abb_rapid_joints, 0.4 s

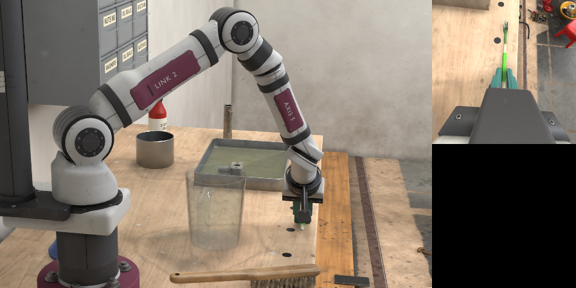R joints 56 54 100 -86 -36 56, 381 -343 17, 62 0 -78, 0 -100 0, 10. Camera -1029 -373 616, 94 15 -30, 16 -99 2
MoveAbsJ [56.1,53.6,99.6,-85.7,-36.0,55.6], vmax, fine, tool0;
g_MoveTo 10.4;

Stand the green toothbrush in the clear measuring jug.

MoveAbsJ [54.6,48.7,104.2,-80.6,-31.7,43.3], vmax, fine, tool0;
g_MoveTo 0.4;
